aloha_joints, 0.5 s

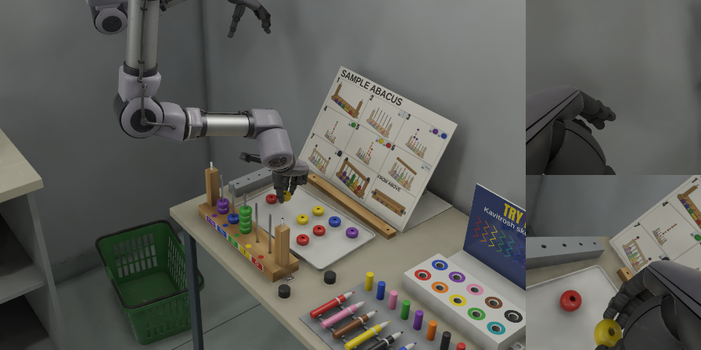R joints -16 3 94 34 -54 -59, 322 -207 70, 0 0 -100, 70 71 0, 26, tips 15 25 124, 22 66 125, 5 66 125, -12 42 56, -28 39 52. L joints -10 19 121 13 -73 10, 426 338 290, 0 0 -100, -100 0 0, 96, tips 15 12 123, 26 -105 124, 5 -106 125, -16 -106 122, -40 -102 103. Torso joints 708. Base. Camera -230 -1516 1073, 29 78 -55, 93 -36 0
[-0.172, 0.326, 2.105, 0.232, -1.269, 0.172, 1.00, 0.015, 0.012, 0.123, 0.026, -0.105, 0.124, 0.005, -0.106, 0.125, -0.016, -0.106, 0.122, -0.040, -0.102, 0.103, -0.288, 0.044, 1.645, 0.593, -0.951, -1.025, 0.27, 0.015, 0.025, 0.124, 0.022, 0.066, 0.125, 0.005, 0.066, 0.125, -0.012, 0.042, 0.056, -0.028, 0.039, 0.052, 0.708, 0.000, 0.000, 0.000]

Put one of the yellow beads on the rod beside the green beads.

[-0.172, 0.324, 2.105, 0.230, -1.269, 0.171, 1.00, 0.015, 0.012, 0.123, 0.026, -0.105, 0.124, 0.005, -0.106, 0.125, -0.016, -0.106, 0.122, -0.040, -0.102, 0.103, -0.577, 0.369, 2.012, 0.781, -0.932, -0.852, 0.11, 0.016, 0.036, 0.122, 0.021, 0.061, 0.124, 0.005, 0.061, 0.124, -0.011, 0.041, 0.056, -0.027, 0.040, 0.051, 0.708, 0.000, 0.000, 0.000]
